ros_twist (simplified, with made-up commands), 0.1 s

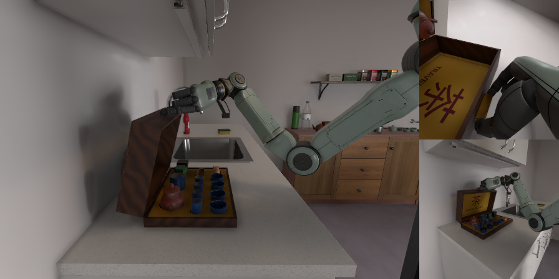R 776 -90 286, 97 2 -25, -2 100 0, 32, tips 19 21 149, 19 91 150, 8 53 77, -13 51 68. Base. Camera 628 582 354, 3 -97 -23, -100 -3 0

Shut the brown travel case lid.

twist: {linear: {x: -0.188, y: -0.002, z: -0.047}, angular: {x: 0.00, y: 0.00, z: 0.00}}
gripper: {position: 0.017}
thumb: {thumb_x: 0.000, thumb_y: 0.000, thumb_z: 0.000}
index: {index_x: 0.000, index_y: 0.000, index_z: 0.000}
middle: {middle_x: 0.000, middle_y: 0.000, middle_z: 0.000}
ring: {ring_x: 0.000, ring_y: 0.000, ring_z: 0.000}
cmd_vel: {linear: {x: 0.000, y: 0.000}, angular: {z: 0.00}}
